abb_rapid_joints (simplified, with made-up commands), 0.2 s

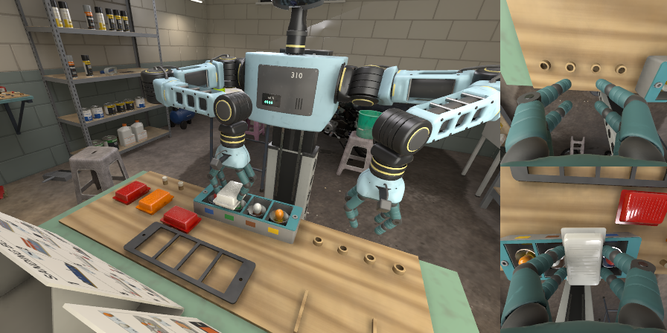R joints 85 24 -90 104 -96 89 -12, 414 -26 113, 0 -1 -100, 5 -100 1, 47, tips 19 -32 131, 19 32 131, -19 32 131, -19 -32 131. L joints 117 73 -125 119 -83 84 -44, 382 308 119, -12 0 -99, 5 -100 0, 33, tips 19 25 131, 19 -25 131, -19 -25 131, -19 25 131. Torso joints 727. Base. Camera 878 236 464, -81 -37 -47, -43 90 4
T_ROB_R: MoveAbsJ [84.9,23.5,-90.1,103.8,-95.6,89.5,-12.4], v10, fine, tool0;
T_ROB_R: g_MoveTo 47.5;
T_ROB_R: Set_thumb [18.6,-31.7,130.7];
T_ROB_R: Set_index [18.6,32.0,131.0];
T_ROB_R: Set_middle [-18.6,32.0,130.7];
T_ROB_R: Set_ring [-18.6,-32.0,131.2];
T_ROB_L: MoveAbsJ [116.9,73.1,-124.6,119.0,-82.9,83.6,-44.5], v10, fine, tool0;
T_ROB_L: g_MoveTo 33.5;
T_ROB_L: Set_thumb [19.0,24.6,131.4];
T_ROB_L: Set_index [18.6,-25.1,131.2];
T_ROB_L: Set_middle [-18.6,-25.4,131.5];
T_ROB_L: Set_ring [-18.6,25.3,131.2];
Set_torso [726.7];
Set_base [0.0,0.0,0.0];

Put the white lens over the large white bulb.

T_ROB_R: MoveAbsJ [84.3,14.5,-90.3,101.5,-96.1,89.4,-6.1], v300, fine, tool0;
T_ROB_R: g_MoveTo 32.8;
T_ROB_R: Set_thumb [18.6,-27.1,129.9];
T_ROB_R: Set_index [18.6,25.6,130.1];
T_ROB_R: Set_middle [-18.6,26.0,129.7];
T_ROB_R: Set_ring [-18.6,-25.6,130.2];
T_ROB_L: g_MoveTo 33.7;
T_ROB_L: Set_index [18.6,-25.4,131.0];
T_ROB_L: Set_middle [-18.6,-25.4,131.4];
Set_base [-0.1,0.0,0.0];
